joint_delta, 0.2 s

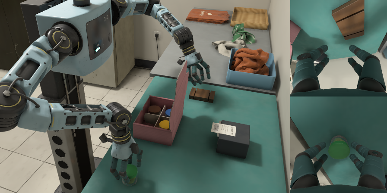R joints 40 85 -72 130 57 -65 -27, 342 -315 51, 14 -2 -99, 18 98 0, 59, tips 18 -38 130, 19 38 131, -19 38 131, -19 -38 131. L joints 57 76 -77 121 57 -45 -61, 492 250 122, 52 -24 -82, 43 90 0, 50, tips 19 33 131, 19 -33 131, -19 -33 131, -19 33 131. Torso joints 735. Base. Camera 595 -898 767, -26 79 -55, 95 32 0

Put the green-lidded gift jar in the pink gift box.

R499499499498498502500482t500512500i500488500m500488500r500512500 L500500500500500500500499i500500500m500500500r500500500 B500500500
